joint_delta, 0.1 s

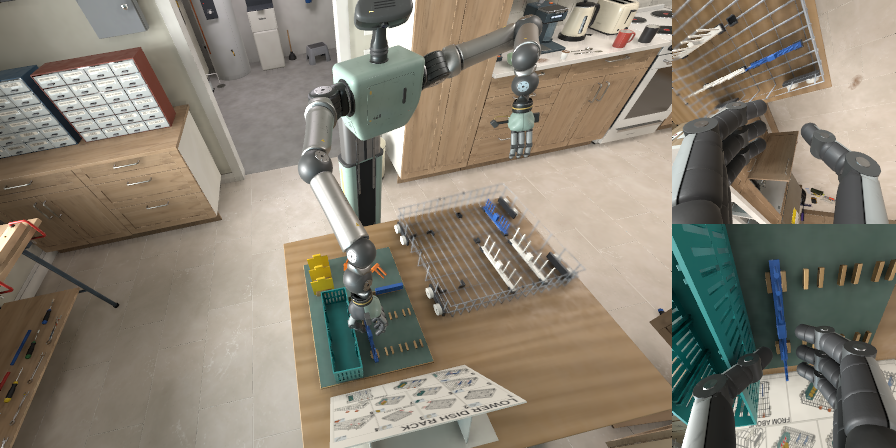R joints 92 34 -123 44 -56 22 35, 712 -431 100, 18 3 -98, 27 96 8, 24, tips 0 -21 144, 23 20 147, 0 20 146, -23 20 146. L joints 134 69 -120 128 -81 5 107, 471 342 301, 28 1 -96, -73 64 -21, 35, tips 0 27 145, 23 -26 146, 0 -26 146, -23 -26 147. Torso joints 837. Base. Camera 1041 -611 1014, -62 23 -75, 44 89 -10

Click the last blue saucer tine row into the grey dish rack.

R452478500451532508496501t500499500i500500500m500500500r500500500 L500499500500500500500501t500500500i500500500m500500500r500500500 B500500500
